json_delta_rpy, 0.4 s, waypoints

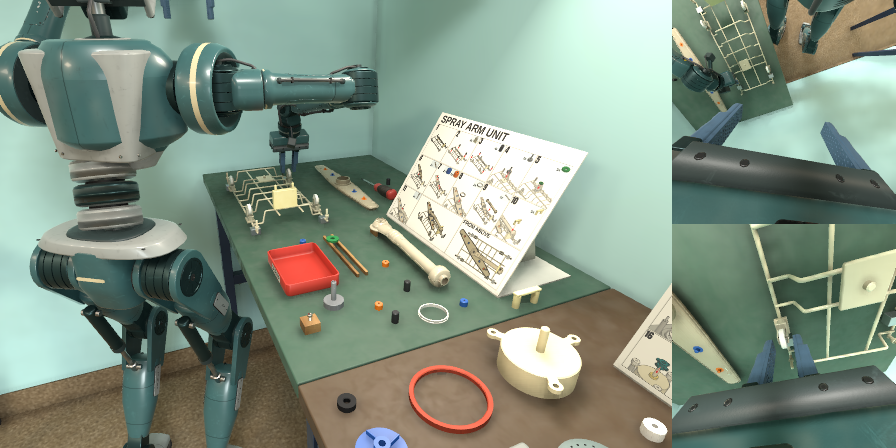R 439 -251 60, 21 14 -97, -54 84 0, 26. L 351 -27 493, 0 2 -100, -1 100 2, 110. Base. Camera -817 -623 466, 89 16 -42, 17 -98 0

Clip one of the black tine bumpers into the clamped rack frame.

{"right": {"position": {"x": 5.7, "y": -24.1, "z": 27.5}, "rotation": {"roll": -0.6, "pitch": 0.6, "yaw": -6.8}}, "left": {"position": {"x": -0.1, "y": 0.1, "z": -0.5}}}
